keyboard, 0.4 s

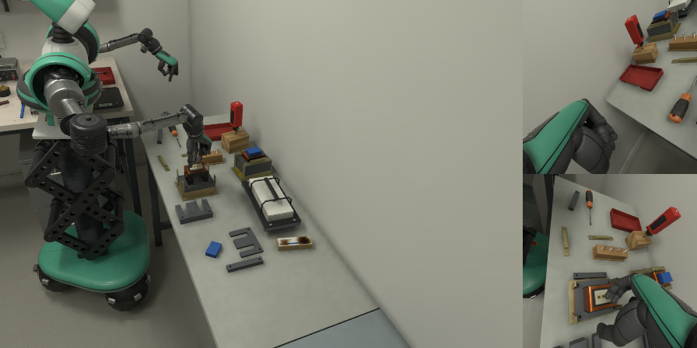R -180 855 1209, -8 96 -29, 25 30 92, 41, tips 15 19 125, 24 75 125, 6 75 125, -10 40 66, -21 39 59. L -377 810 1823, 0 100 1, -100 0 3, 0, tips 21 -44 81, 18 -47 124, 6 -44 75, -10 -40 66, -22 -39 59. Base. Camera 1005, 5 59 80, 100 -8 0

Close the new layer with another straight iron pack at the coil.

R> d19 f13 s61 i8 e24 l5 x1
